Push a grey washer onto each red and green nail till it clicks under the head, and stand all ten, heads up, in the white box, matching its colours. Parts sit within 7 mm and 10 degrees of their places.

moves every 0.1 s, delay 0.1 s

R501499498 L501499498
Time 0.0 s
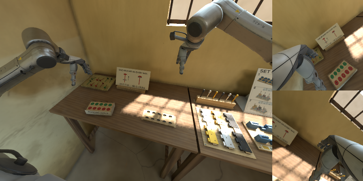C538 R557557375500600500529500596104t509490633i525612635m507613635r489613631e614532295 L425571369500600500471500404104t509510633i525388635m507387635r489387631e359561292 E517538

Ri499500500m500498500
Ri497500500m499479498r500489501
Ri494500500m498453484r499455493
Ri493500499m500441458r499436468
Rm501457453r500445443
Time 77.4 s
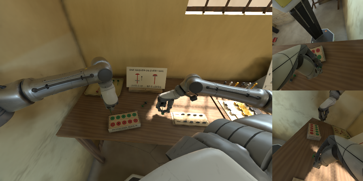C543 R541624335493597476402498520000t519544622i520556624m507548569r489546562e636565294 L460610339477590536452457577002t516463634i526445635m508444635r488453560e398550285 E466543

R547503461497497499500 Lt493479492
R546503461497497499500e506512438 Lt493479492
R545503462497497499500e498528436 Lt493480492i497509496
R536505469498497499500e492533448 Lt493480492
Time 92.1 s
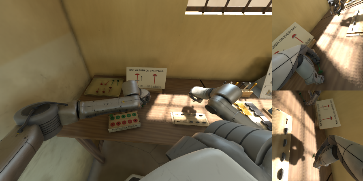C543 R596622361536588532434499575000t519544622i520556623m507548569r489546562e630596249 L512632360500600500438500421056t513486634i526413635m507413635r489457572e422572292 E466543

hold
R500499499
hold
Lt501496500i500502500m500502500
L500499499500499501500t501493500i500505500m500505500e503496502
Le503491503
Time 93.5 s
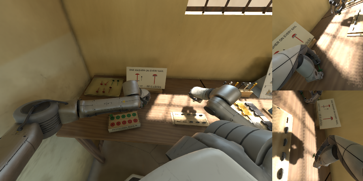C543 R596622361538586534434500575000t519545622i520557623m507548569r489546562e630596249 L512632360500600500440500420031t515473634i526426635m507425635r489457572e422570292 E466543

Rt499505498 Lt501495500i500505500m500505500
Rt499505498 Li500505500m500505500
Rt499505498 Lt501496500i500505500m500505500
Rt499505498 Lt501496500i500505500m500505500
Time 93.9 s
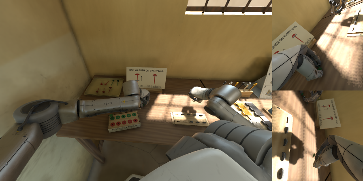C543 R596622361538586534434500575000t519545622i520557623m507548569r489546562e630596249 L512632360500600500440500420020t515468634i526432636m507431636r489457572e422570292 E466543

Rt499505498 Lt501495500i500505500m500506500
Rt499505497 Lt501495500i500506500m500506500
Rt499505497 Lt501495500i500506500m500506500
Rt499505497 Lt501495500i500506500m500506500
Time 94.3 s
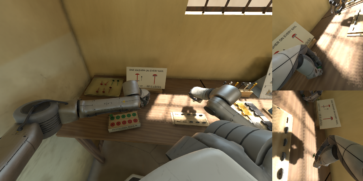C543 R596622361538586534434500575000t519545622i520557623m507548569r489546562e630596249 L512632360500600500440500420011t516464634i526437636m507437636r489457572e422570292 E466543

Rt499505498 Lt500499499i500503499m500501499
Rt499505498 Lt501491497i499504498m499504497r500500499
Rt499505498 Lt502482493i498507496m499507495r500500497
Rt499505497 Lt502477491i497509496m499510495
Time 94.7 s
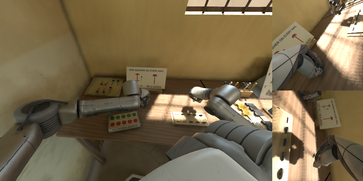C543 R596622361538586534434500575000t519545622i520557623m507548569r489546562e630596249 L512632360500600500440500420005t516463634i526442636m507441635r489457571e422570292 E466543

Rt499505497 Lt502479492r500500497
Rt499505497 Lt502480493i498510496r500500497
Rt499505498 Lt502481493r500500497
Rt499505498 Lt501481493r500500497
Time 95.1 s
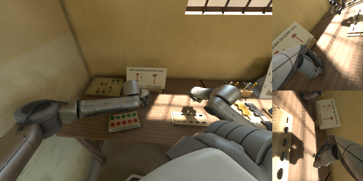C543 R596622361538586534434500575000t519545622i520557623m507548569r489546562e630596249 L512632360500600500440500420003t517460634i525441635m507442635r490457568e422570292 E466543

Rt499505498 Lt501481493r500500497
Rt499505497 Lt501481493r500499497
Rt499505497 Lt501481493i497510496r500499497
Rt499505497 Lt501481493
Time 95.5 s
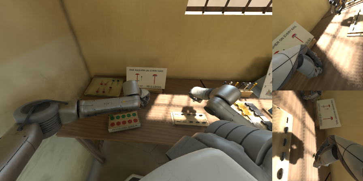C543 R596622361538586534434500575000t519545622i520557623m507548569r489546562e630596249 L512632360500600500440500420003t517460634i526441635m507441635r490456564e422570292 E466543

Rt499505498 Lt501481493r500499498
Rt499505498 Lt501481493
Rt499505498 Lt501481493r499499499
Rt499505497 Lt501479492i498511496m499510495r499498499
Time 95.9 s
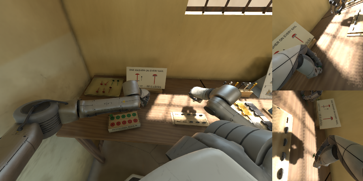C543 R596622361538586534434500575000t519545622i520557623m507548569r489546562e630596249 L512632360500600500440500420003t517460634i525441635m507441635r489455561e422570292 E466543

Rt499505497 Lt501478491i498512495
Rt499505497 Lt501478491
Rt499505498 Lt501478491
Rt499505498 Lt501479492
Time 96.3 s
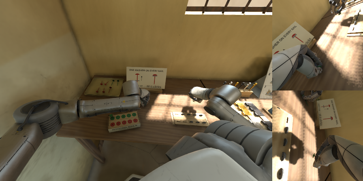C543 R596622361538586534434500575000t519545622i520557623m507548569r489546562e630596249 L512632360500600500440500420002t517460633i526442635m506442635r489453560e422570292 E466543

Rt499505498 Lt501479492m500510495
Rt499505497 Lt501479492
Rt499505497 Lt501479492
Rt499505497 Lt501479492
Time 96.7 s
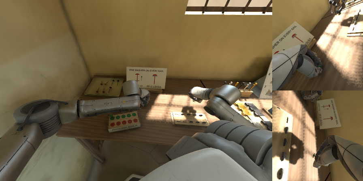C543 R596622361538586534434500575000t519545622i520557623m507548569r489546562e630596249 L512632360500600500440500420002t517460634i526442635m507442635r488453560e422570292 E466543

R497498499499500501500t499505498 L500497499t501479492
R491496501496499504500t499505498 L500492499t501478492
R481493505492497508500t499505498 L499486498500501500500t501478492
R466490510486496514500t499505497 L495484497501505501500t501479491
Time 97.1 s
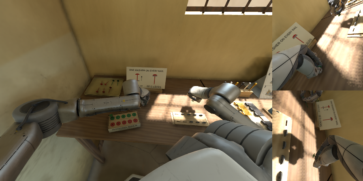C543 R594622361536588532433500575000t519545622i520557623m507548569r489546562e631595251 L512631360500600500440500420002t517460634i526442635m507442635r488453560e422569293 E466543

R452488513482495518500t499505497 L490483495502511503500t501479491
R445488513482495518500t499505497 L484484493503519504500t501479491
R442491511483496517500t499505498 L480485490503524505500t501479492
R440495508485496515500t499505498 L479483489504527505500t501479492
